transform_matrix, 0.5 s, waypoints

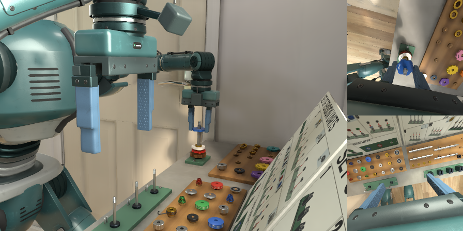R 379 -174 235, 0 0 -100, 0 -100 0, 110. L 291 394 113, -1 0 -100, 100 0 -1, 42. Base. Camera 589 -485 326, -40 90 -19, 91 41 2
right matrix: 1.000 0.000 0.000 0.379 0.000 -1.000 0.001 -0.174 0.000 -0.001 -1.000 0.235; gripper: 0.110
left matrix: -0.003 1.000 -0.012 0.291 1.000 0.003 -0.005 0.394 -0.005 -0.012 -1.000 0.113; gripper: 0.042
base: 0.000 0.000 0.000

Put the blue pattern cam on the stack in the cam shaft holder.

left matrix: -0.003 1.000 -0.011 0.290 1.000 0.003 -0.004 0.393 -0.004 -0.011 -1.000 0.065; gripper: 0.057
base: -0.001 0.000 0.000
